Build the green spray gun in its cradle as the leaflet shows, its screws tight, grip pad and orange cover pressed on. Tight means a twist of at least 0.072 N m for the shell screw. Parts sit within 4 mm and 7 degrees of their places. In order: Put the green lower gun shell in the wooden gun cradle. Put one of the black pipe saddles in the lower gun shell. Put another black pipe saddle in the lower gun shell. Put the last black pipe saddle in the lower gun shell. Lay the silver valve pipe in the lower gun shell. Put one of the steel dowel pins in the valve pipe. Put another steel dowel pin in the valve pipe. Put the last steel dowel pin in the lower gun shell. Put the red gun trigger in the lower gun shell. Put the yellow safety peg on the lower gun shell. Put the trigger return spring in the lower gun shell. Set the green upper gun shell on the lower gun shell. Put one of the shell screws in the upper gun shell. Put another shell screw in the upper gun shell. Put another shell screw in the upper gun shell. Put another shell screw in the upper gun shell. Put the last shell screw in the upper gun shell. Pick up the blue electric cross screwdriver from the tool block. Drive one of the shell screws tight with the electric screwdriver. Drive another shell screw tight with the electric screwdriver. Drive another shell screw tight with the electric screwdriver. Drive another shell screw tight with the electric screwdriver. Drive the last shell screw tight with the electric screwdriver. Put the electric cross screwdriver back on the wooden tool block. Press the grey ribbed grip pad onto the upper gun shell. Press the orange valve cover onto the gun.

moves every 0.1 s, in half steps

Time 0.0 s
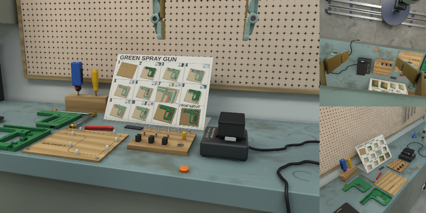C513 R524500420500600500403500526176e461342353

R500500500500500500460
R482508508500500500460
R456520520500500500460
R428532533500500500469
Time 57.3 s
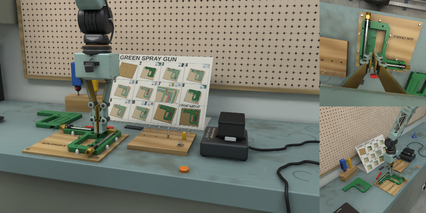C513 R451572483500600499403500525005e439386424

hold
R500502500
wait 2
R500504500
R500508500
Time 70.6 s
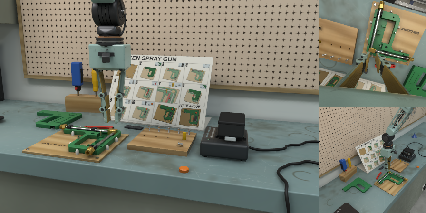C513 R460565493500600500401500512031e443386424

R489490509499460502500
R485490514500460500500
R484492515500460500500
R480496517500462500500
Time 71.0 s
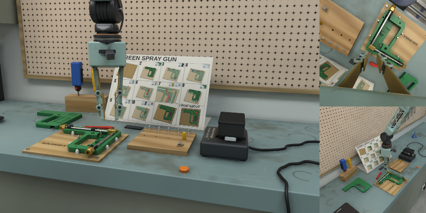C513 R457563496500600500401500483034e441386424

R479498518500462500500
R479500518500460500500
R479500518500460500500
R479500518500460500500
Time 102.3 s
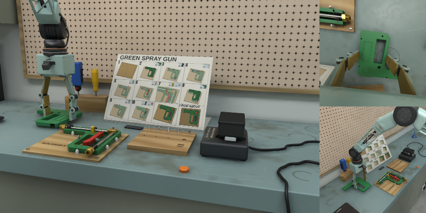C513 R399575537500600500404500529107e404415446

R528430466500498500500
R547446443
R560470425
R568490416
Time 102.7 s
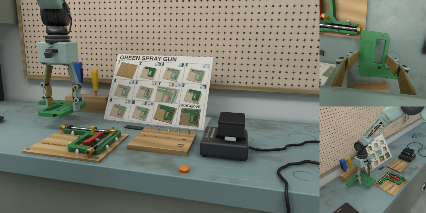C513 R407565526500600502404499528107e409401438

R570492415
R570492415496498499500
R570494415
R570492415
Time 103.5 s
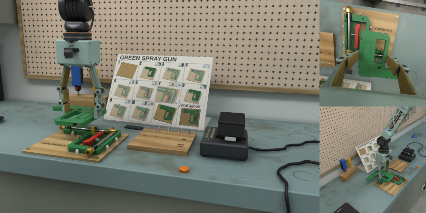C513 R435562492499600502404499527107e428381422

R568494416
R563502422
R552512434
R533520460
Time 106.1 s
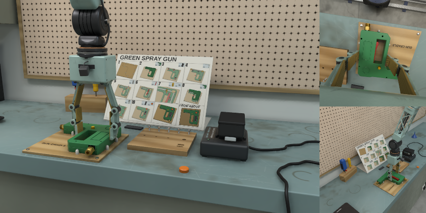C513 R450573474500600500403500526107e439383422

hold
hold
hold
hold
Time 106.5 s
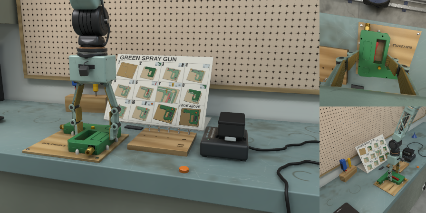C513 R450573474500600500403500526107e439383422

R500502500500500500510
R500502500
hold
hold
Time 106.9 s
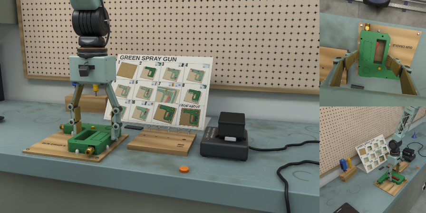C513 R450573474500600500403500526118e439383422

hold
R500480500
R500450500500500500460
R519438512500500500460
R547450531500500500460
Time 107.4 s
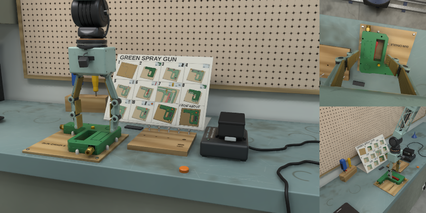C513 R451565474500600501403500526103e438378417

R575476548497500500460
R587488555497500500460
R592498559500500500460
R592502559501500498460
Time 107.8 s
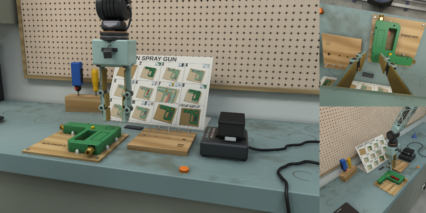C513 R467562485499600499403499526046e448382418

R592500559
R592500559
R584506556
R574516546
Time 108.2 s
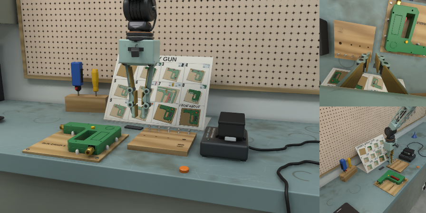C513 R485561496499600498403499526020e458391422

R549528532
R524534515
R506524502
hold
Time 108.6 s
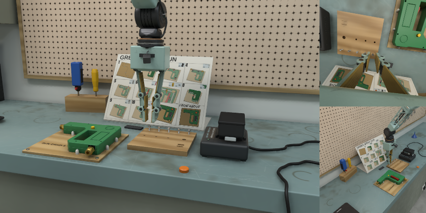C513 R492566501499600499403499526020e462397426

R498502499
hold
hold
hold
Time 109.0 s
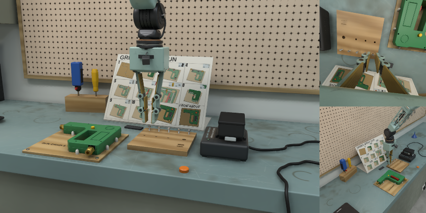C513 R492567501500600500403500526020e462397425

hold
R500502500
R500510500
R498518499
R498524499
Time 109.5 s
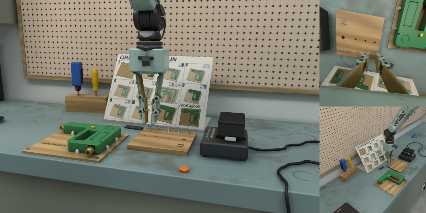C513 R492569500500600500403500526020e462398426

R498522499
R500516500
hold
hold
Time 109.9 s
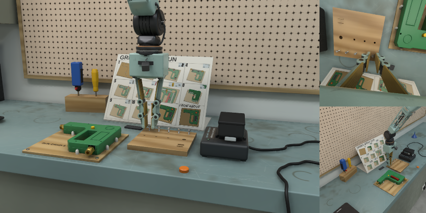C513 R492572500500600500403500526020e462400427

R500498500500500500480
hold
hold
hold
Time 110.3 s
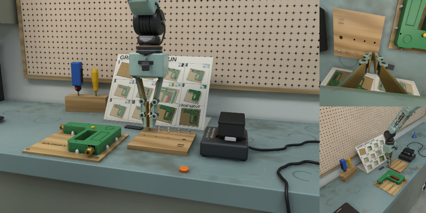C513 R492572500500600500403500526008e462399427

hold
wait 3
R500478500
R497456500
R479434497
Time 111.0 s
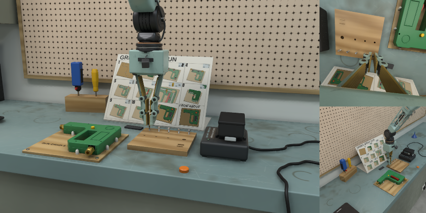C513 R491568500500600500403500526008e462397426

R456436496
R426454493
R406476492
R396494491
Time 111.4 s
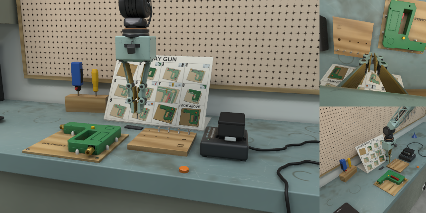C513 R478558499501600501403501526008e452388422

R394496490
R396496491
R396496491
R394494490
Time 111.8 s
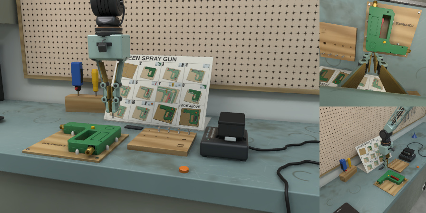C513 R457557497502600500403501526008e439383422

R396494491
R394496490
R399496491
R406498492
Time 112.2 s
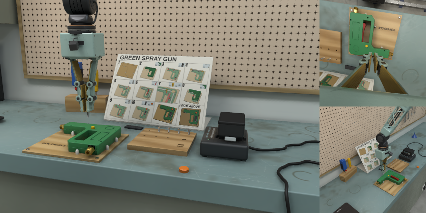C513 R435556495502600500403501526008e426380421

R419500492
R447510493
R476520497
R496518499
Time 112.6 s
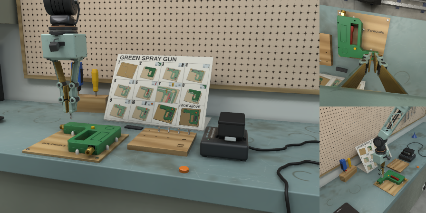C513 R423558494501600500403501526008e419380422

R500508500
R502498501502500501500
hold
R500500500
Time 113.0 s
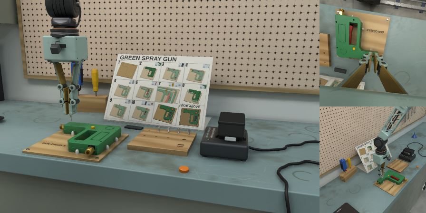C513 R424559494500600500403500526008e419381422

hold
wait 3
R500510500
R501522498
R500528500
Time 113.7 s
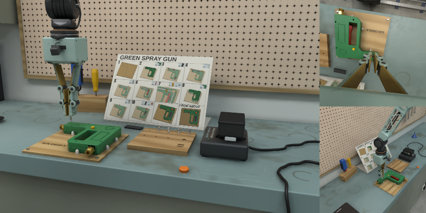C513 R424561494500600500403500526008e419382423

R500522500
R500512500
hold
hold
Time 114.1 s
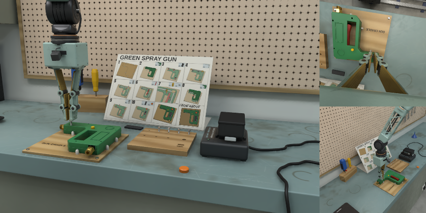C513 R424564494500600500403500526008e419384425

R500500500
R500504500
R500512500
R500520500
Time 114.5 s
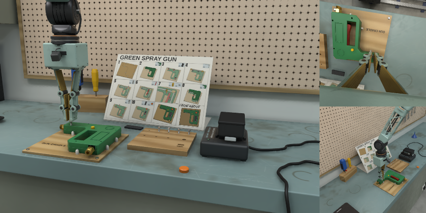C513 R424565494500600500403500526008e420384425

R500520500
R500516500
hold
hold
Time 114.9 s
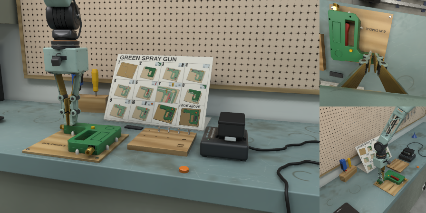C513 R424568494500600500403500526008e420386427

hold
R500502500500500500510
R500502500500500500507
hold
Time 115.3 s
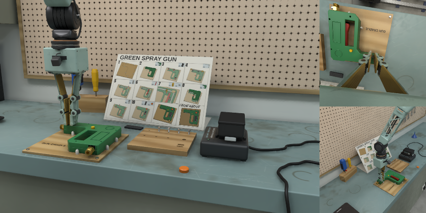C513 R424568494500600500403500526017e420386427

hold
R500490500
R500472500
R517462502500500500505
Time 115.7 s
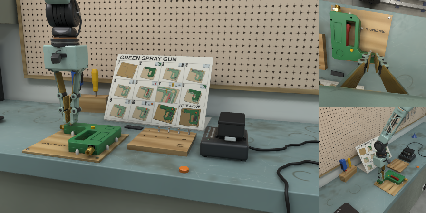C513 R424565494500600500403500526015e420385426

R551464505
R585476506
R605490505
R614498504
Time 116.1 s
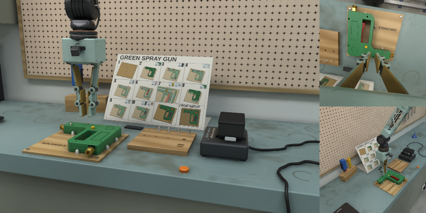C513 R441561495499600500403499526020e429383423

R615502505
R615502505
R615502505
R615500505
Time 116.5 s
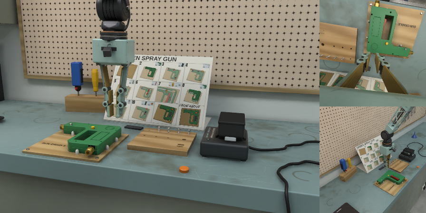C513 R465561496499600500403499526020e444386423

R614500507
R614502507
R614502507
R609504506
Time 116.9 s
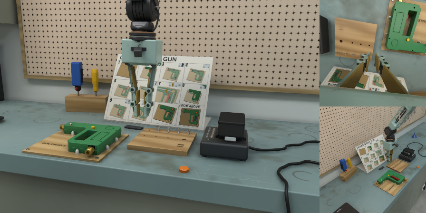C513 R488561497498600499403499526020e458390422

R600514505
R571526504
R536532502
R509526502
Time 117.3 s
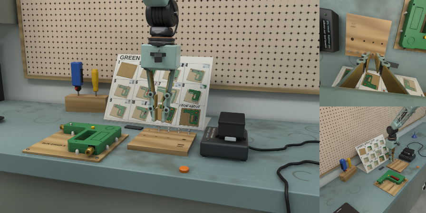C513 R501566498498600500403499526020e468396423

R499516502
hold
hold
hold
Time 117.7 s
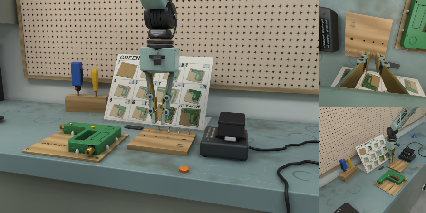C513 R501567498500600500403500526020e467397423

hold
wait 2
R500510500
R500518500
R500526500
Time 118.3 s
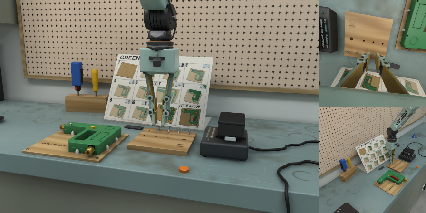C513 R500569498500600500403500526020e468398424

R500522500
R500516500
hold
hold
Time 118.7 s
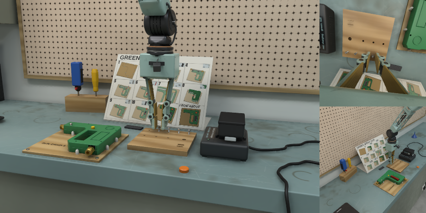C513 R500572498500600500403500526020e468400425

R500498500500500500480
hold
hold
hold
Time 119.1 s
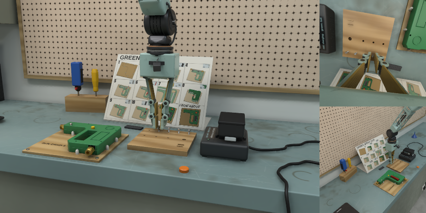C513 R500572498500600500403500526009e468400425

hold
hold
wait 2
R500478500
R497454497
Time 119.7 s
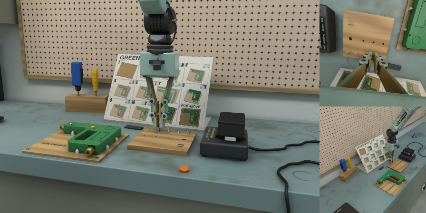C513 R501570498500600500403500526008e468399425

R482434484
R464436465
R445454444
R432476429
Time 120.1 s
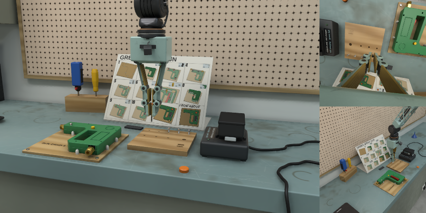C513 R492558490501600502403500526008e462387418

R426494424
R423494421
R423492421
R424494423
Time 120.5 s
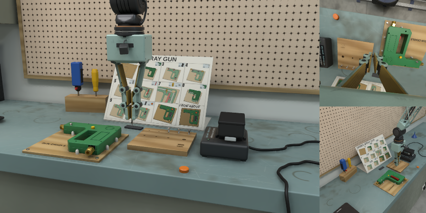C513 R477557474501600502403501526008e454376411

R423496424
R423496424
R430496428
R439500439
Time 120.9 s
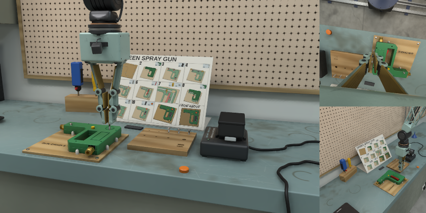C513 R462556459501600502403501526008e445368405

R461512460
R480520480
R497518495
hold
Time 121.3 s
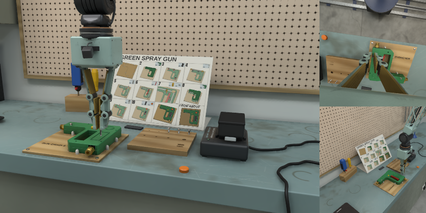C513 R458559455500600500403500526008e443368406

hold
hold
hold
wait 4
R498510499
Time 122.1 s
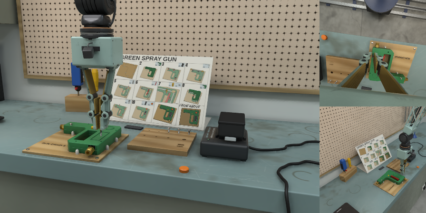C513 R458559455500600500403500526008e443368406

R498520499
R499528502
R500524500
hold
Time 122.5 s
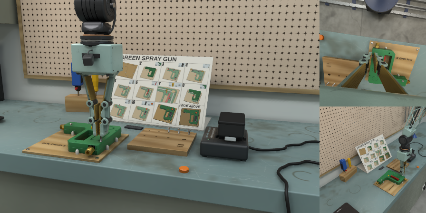C513 R458564455500600499403500526008e444371409

R500504500
hold
hold
R500512500
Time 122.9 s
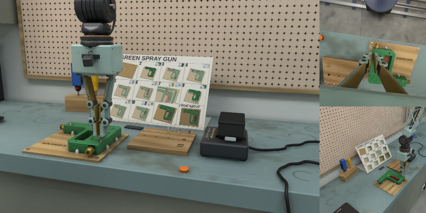C513 R458564455500600500403500526008e444372409

R500520500
R500524500
R501514498
R500506500
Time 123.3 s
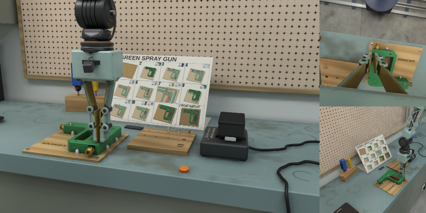C513 R458568455500600500403500526008e445374412

hold
R500502500
hold
R500502500500500500510
R500502500500500500507
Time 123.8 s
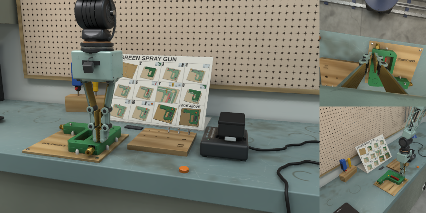C513 R458568455500600500403500526008e445375412

hold
hold
R500498500
R500482500
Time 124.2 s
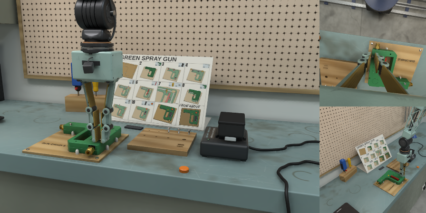C513 R458568455500600500403500526015e445375412

R505466504500500500505
R528462522
R555470543
R578486560
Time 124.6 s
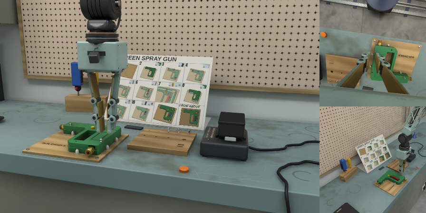C513 R463562459500600500403500525020e447372409

R587494568
R591500572
R591502572
R591502572
